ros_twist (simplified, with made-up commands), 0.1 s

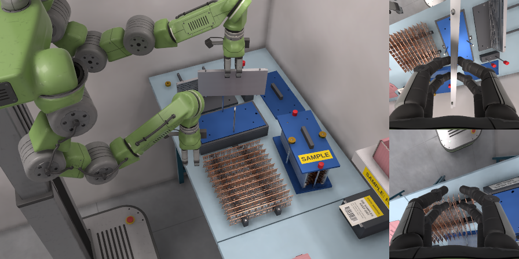R 395 -159 151, 0 -1 -100, 31 95 -1, 21, tips 18 -18 147, 18 18 146, -18 18 146, -18 -18 147. L 605 3 328, -1 -1 -100, 33 94 -1, 5, tips 18 10 146, 18 -11 146, -18 -11 146, -18 10 146. Base. Camera 154 -971 1278, 20 62 -76, 94 -34 -3

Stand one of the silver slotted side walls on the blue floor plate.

right_twist: {linear: {x: 0.000, y: 0.000, z: 0.000}, angular: {x: 0.00, y: 0.00, z: 0.00}}
right_gripper: {position: 0.021}
right_thumb: {thumb_x: 0.000, thumb_y: 0.000, thumb_z: 0.000}
right_index: {index_x: 0.000, index_y: 0.000, index_z: 0.000}
right_middle: {middle_x: 0.000, middle_y: 0.000, middle_z: 0.000}
right_ring: {ring_x: 0.000, ring_y: 0.000, ring_z: 0.000}
left_twist: {linear: {x: 0.002, y: -0.051, z: -0.113}, angular: {x: 0.02, y: 0.02, z: 0.83}}
left_gripper: {position: 0.000}
left_thumb: {thumb_x: 0.000, thumb_y: 0.000, thumb_z: 0.000}
left_index: {index_x: 0.000, index_y: 0.000, index_z: 0.000}
left_middle: {middle_x: 0.000, middle_y: 0.000, middle_z: 0.000}
left_ring: {ring_x: 0.000, ring_y: 0.000, ring_z: 0.000}
cmd_vel: {linear: {x: 0.000, y: 0.000}, angular: {z: 0.00}}
